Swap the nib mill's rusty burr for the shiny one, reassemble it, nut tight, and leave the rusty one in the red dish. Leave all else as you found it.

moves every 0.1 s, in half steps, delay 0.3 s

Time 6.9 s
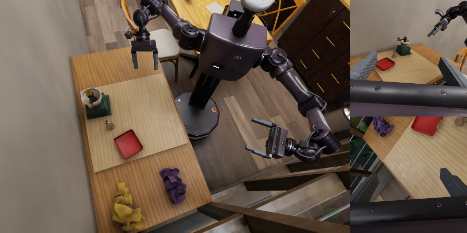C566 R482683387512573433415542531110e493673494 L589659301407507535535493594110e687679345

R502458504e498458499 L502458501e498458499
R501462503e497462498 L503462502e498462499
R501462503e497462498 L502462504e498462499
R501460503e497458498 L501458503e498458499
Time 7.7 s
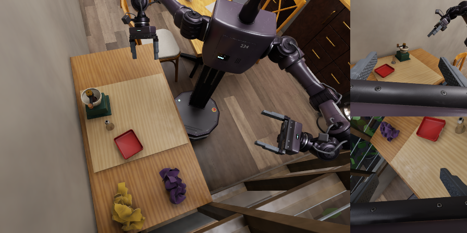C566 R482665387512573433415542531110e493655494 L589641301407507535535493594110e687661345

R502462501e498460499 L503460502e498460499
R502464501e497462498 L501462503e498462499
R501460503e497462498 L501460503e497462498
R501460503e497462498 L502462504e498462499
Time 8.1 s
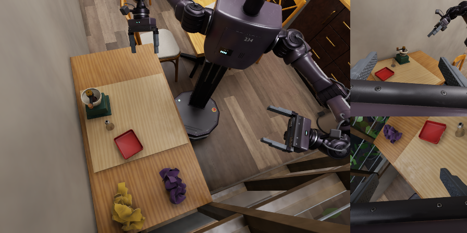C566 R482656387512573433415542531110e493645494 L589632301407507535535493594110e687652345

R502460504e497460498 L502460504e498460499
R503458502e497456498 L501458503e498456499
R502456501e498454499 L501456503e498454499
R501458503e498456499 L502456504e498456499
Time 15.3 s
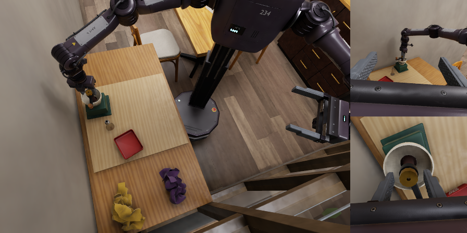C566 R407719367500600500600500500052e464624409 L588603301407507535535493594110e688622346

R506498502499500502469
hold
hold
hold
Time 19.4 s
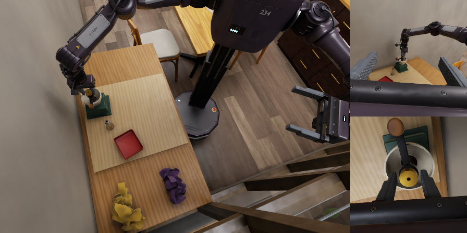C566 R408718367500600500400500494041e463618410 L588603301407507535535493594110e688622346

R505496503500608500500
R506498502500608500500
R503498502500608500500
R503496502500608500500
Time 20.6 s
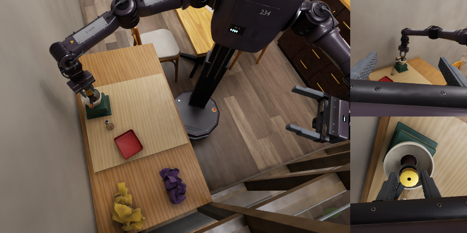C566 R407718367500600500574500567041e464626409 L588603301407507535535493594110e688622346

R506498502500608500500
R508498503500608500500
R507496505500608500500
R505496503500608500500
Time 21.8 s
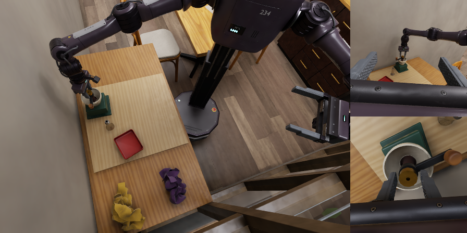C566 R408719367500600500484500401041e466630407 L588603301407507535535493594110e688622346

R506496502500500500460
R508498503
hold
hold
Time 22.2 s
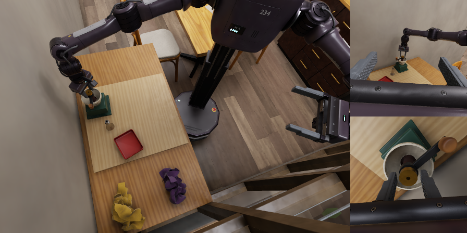C566 R407718367500600500466500406041e466630407 L588603301407507535535493594110e688622346

hold
hold
hold
hold
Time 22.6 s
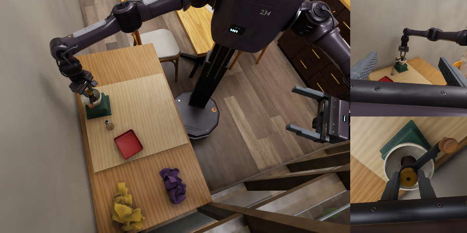C566 R407719367500600500466500406030e466630408 L588603301407507535535493594110e688622346

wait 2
R505496503499454502500
R505496503499408502500
R505496503500392500500
R505496503500392500500
R505496503499392502500
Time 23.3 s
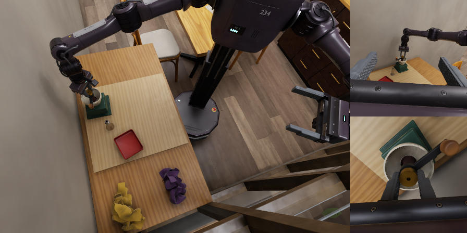C566 R407719367500600500480500402030e466630408 L588603301407507535535493594110e688622346

R505496503499394502500
R505496503500392500500
R505496503500392500500
R505496503498392499500
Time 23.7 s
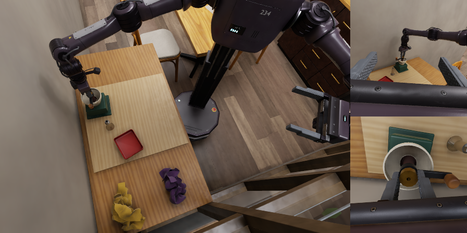C566 R407719367500600500558500418030e465630408 L589603301407507535535493594110e688622346

R505496503500392500500
R505496503500392500500e502488497
R505496503500392500500
R505496503500394500500
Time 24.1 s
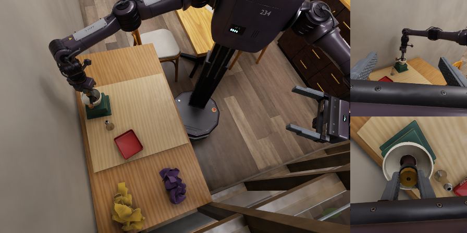C566 R407718367500600500599500487030e465629407 L589603301407507535535493594110e688622346

R505496503500392500500
R505496503500392500500
R505496503500392500500
R505496503500392500500
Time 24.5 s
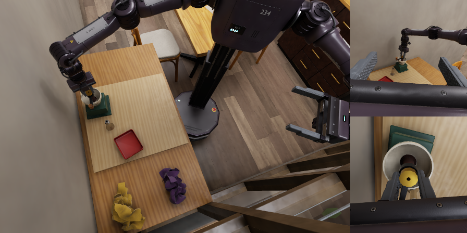C566 R408718367500600500577500563030e465626408 L588603301407507535535493594110e688621346

R503496502500392500500
R503496502500392500500
R503496502500392500500
R503496502500392500500
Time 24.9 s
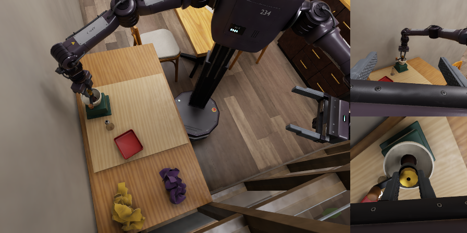C566 R408718367500600500506500600030e464624409 L588603301407507535535493594110e688621346

R503494502500392500500
R503494502500392500500
R503494502500392500500
R503494502500392500500
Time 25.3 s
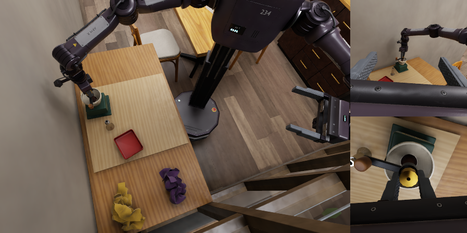C566 R408718367500600500431500572030e464622409 L589603301407507535535493594110e688621346

R503494502500394500500
R503494502500394500500
R505494503500400500511
R505494503500436500500
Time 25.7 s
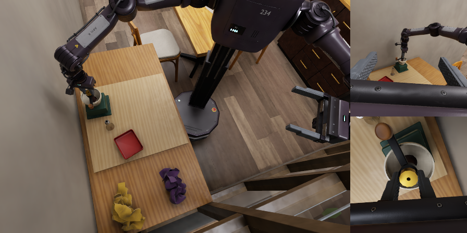C566 R407718367500600500400500498030e463619410 L588603301407507535535493594110e688621346

hold
hold
hold
hold
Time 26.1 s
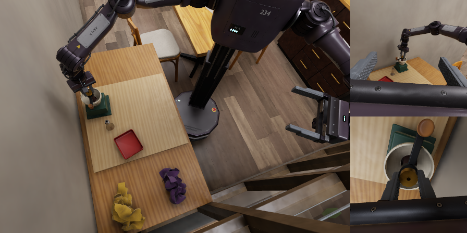C566 R407718367500600500423500436030e463617410 L588603301407507535535493594110e688621346

R504500501
hold
hold
hold
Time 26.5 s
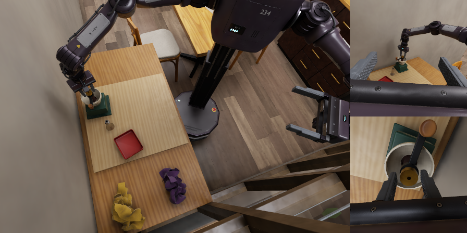C566 R408718367500600500424500435041e463617410 L589603301407507535535493594110e688621346

hold
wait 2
R505496503
hold
R505496503
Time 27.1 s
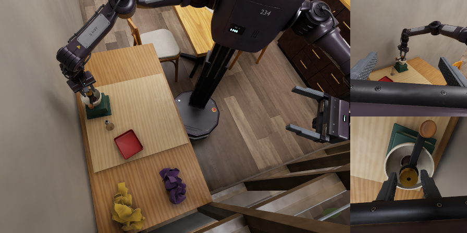C566 R408718367500600500424500435041e463617410 L588603301407507535535493594110e688621346

R505496503
hold
R503496502500506500500
R503498502500544500500
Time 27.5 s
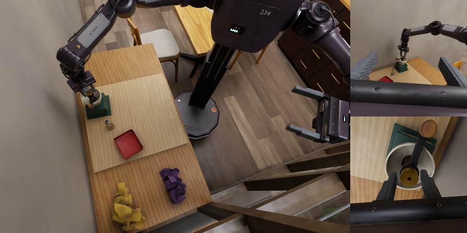C566 R408718367500600500424500435041e463617410 L588603301407507535535493594110e688621346

R503498502497586501500
R503498502499606502500
R503498502500608500500
R503498502500608500500
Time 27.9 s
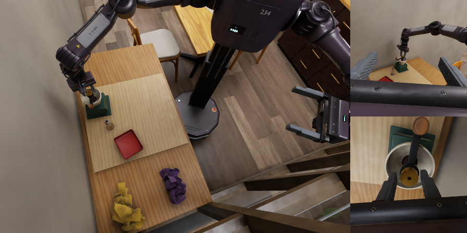C566 R408718367500600500411500455041e463617410 L588603301407507535535493594110e688621346

R505496503500608500500
R506496502500608500500
R505498503500608500500
R505498503500606500500
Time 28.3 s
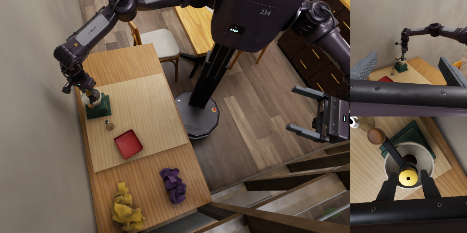C566 R407718367500600500406500535041e463620411 L588603301407507535535493594110e688621346

R505496503500608500500
R503496502500608500500
R505498503500608500500
R506498502500606500500
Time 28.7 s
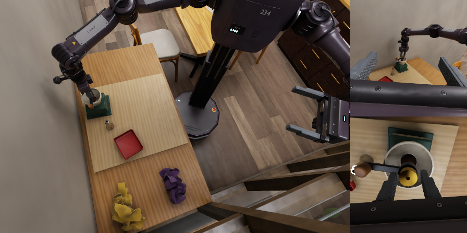C566 R408718367500600500461500592041e463623410 L588603301407507535535493594110e688621346

R505496503500606500500
R505496503500608500500
R505498503500608500500
R507498505500606500500
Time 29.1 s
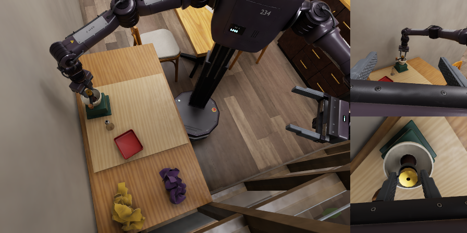C566 R407718367500600500541500591041e464625409 L588603301407507535535493594110e688621346

R508496503500608500500
R505496503500608500500
R505496503500608500500
R508498503500608500500
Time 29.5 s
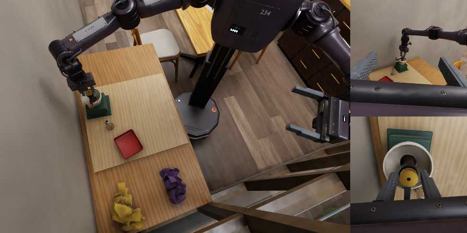C566 R407718367500600500595500532041e465627409 L588603301407507535535493594110e688621346

R508498503500606500500
R505496503500606500500
R505496503500608500500
R508496503500608500500
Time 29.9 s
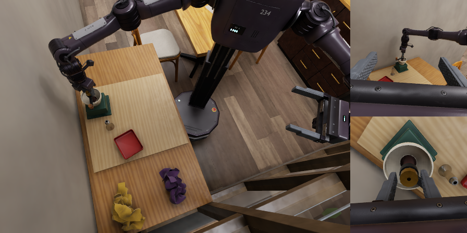C566 R407718367500600500588500452041e465629409 L588603301407507535535493594110e688621346

R508498503500608500500
R505498503500608500500
R505496503499600502500
R506496502499562502500
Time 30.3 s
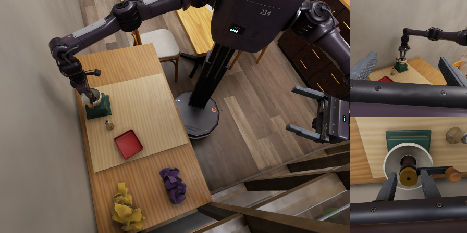C566 R408718367500600500524500403041e465630408 L588603301407507535535493594110e688621346

hold
hold
R505496503500500500460
hold
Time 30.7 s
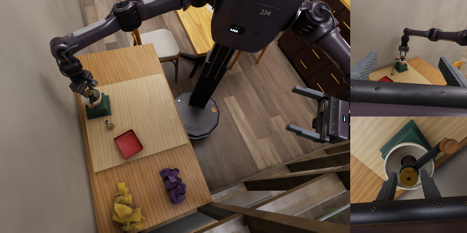C566 R407718367500600500467500406041e465631410 L588603301407507535535493594110e688621346

hold
hold
hold
hold
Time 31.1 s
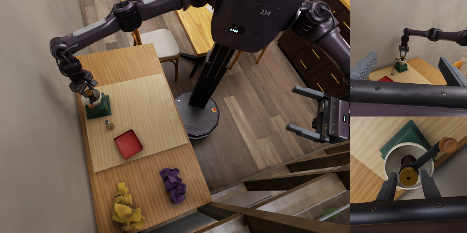C566 R407718367500600500466500406041e466631409 L588603301407507535535493594110e688621346

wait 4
R508498506
hold
hold
hold
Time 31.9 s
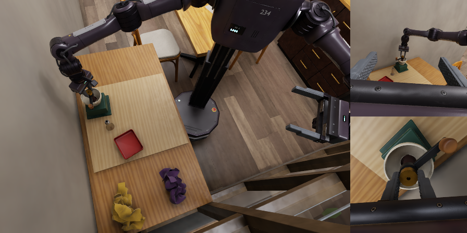C566 R407718367500600500466500406030e466631409 L588603301407507535535493594110e688621346

R508498506500454500500
R508496506500408500500
R508496506500392500500
R508496506500392500500e500488490
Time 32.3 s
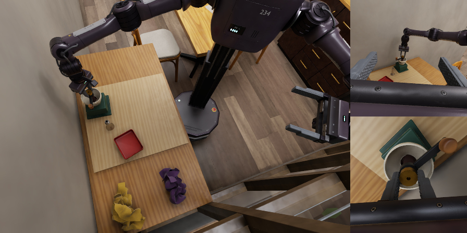C566 R407718367500600500466500406030e465631410 L588603301407507535535493594110e688621346

R508496506500390500500
R508496506500390500500
R508496506500390500500
R508496506500392500500
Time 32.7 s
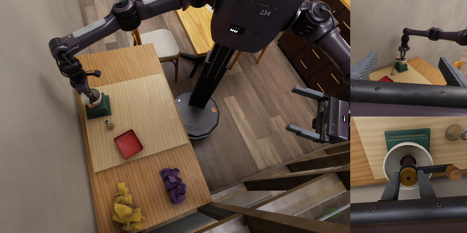C566 R407718367500600500539500408030e465629410 L588603301407507535535493594110e688622346

R507496507500390500500
R507496507500390500500
R507496507500392500500
R507496507500390500500
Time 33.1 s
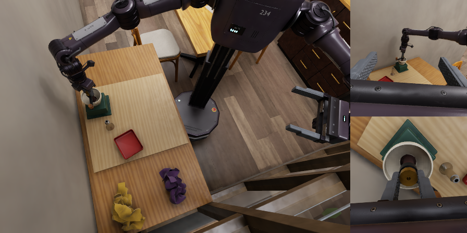C566 R407718367500600500594500466030e464628410 L588603301407507535535493594110e688622346

R507496507500390500500
R507496507500390500500
R505496506500390500500
R505496506500392500500
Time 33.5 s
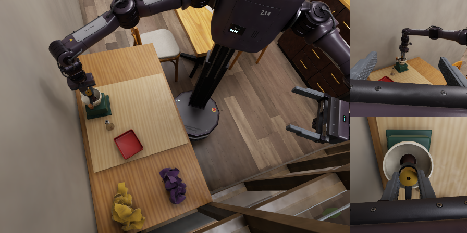C566 R408718367500600500589500546030e464626410 L588603301407507535535493594110e688622346

R505496506499392502500
R505496506499390502500
R505496506500390500500
R505496506500392500500
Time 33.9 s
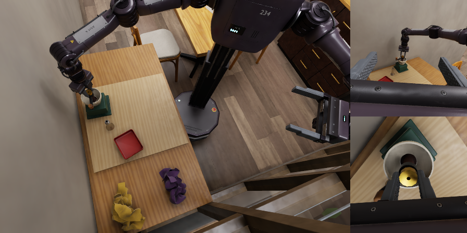C566 R408718367500600500527500596030e464625410 L588603301407507535535493594110e688622346

R507496505499392502500
R507496505499390502500
R507496505500392500500e501482488
R507496505500392500500e502484487
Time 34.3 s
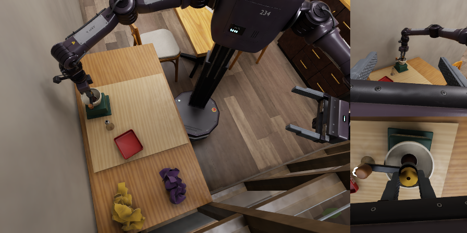C566 R408718367500600500447500585030e463623411 L588603301407507535535493594110e688622346

R507496505500390500500
R507496505500392500500
R507496505500392500500
R507496505500398500511
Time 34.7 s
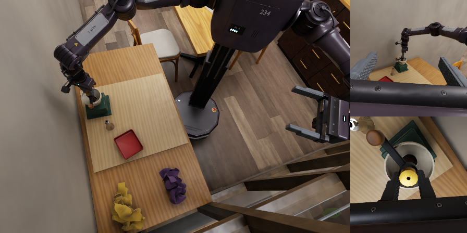C566 R408718367500600499402500519030e462619411 L588603301407507535535493594110e688621346

R507496505500436500500
hold
R507496505500496500500
hold
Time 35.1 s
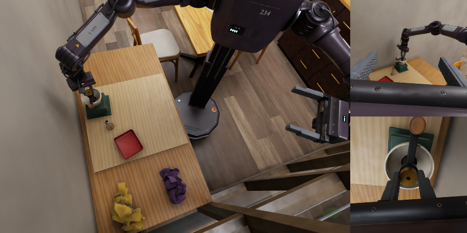C566 R407718367500600500418500443030e462617411 L588603301407507535535493594110e688621346

hold
hold
R504498501
hold
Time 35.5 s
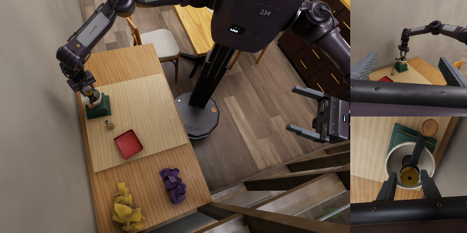C566 R408718368500600500424500435041e462616411 L588603301407507535535493594110e688621346

hold
hold
hold
hold
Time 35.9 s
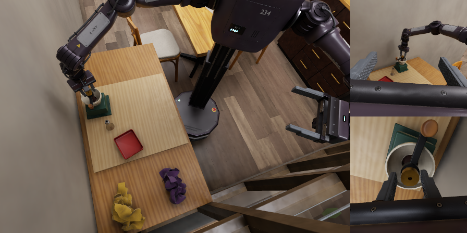C566 R408718368501600500424500435041e462616411 L588603301407507535535493594110e688621346

hold
R503496499
hold
hold
hold
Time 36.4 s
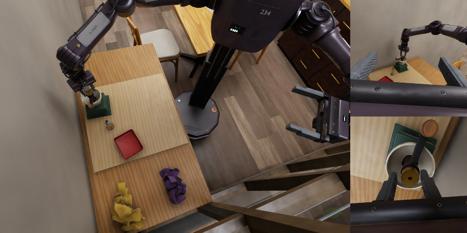C566 R408718368500600500424500435041e462616411 L588603301407507535535493594110e688621346

R502498504499546502500
R502498504499592502500
R502500504500608500500
R503498502500608500500
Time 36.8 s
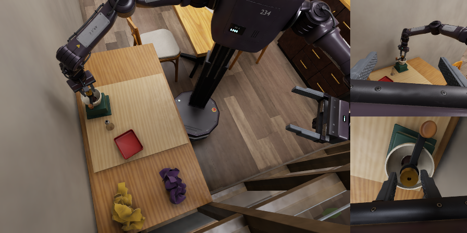C566 R408718367501600500424500435041e462616410 L588603301407507535535493594110e688621346

R504498501500608500500
R506496502500606500500
R505498503500606500500
R505498503500608500500
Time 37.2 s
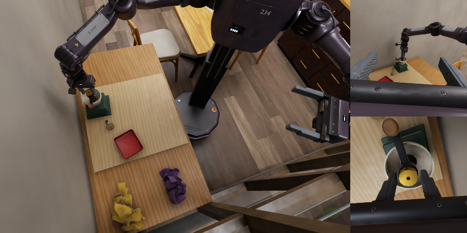C566 R407718367500600500400500505041e463619411 L588603301407507535535493594110e688621346

R505498503500608500500
R505496503500608500500
R503496502500606500500
R506498502500606500500
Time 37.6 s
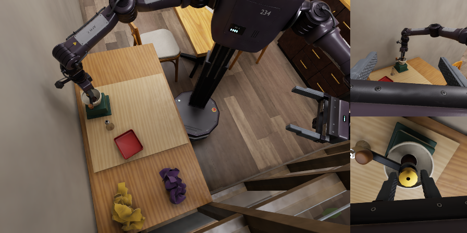C566 R407718367500600500435500576041e463622411 L588603301407507535535493594110e688621346

R506498502500608500500
R505496503500608500500
R505496503500608500500
R507498505500608500500
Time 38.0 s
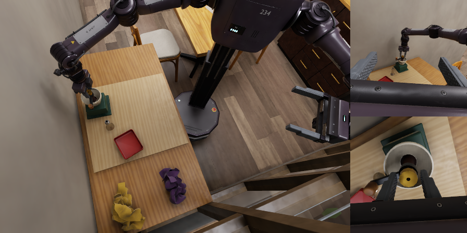C566 R407718367500600500512500599041e464624410 L588603301407507535535493594110e688621346

R505498503499608502500
R505496503499606502500
R507496505500606500500
R505496503498608499500
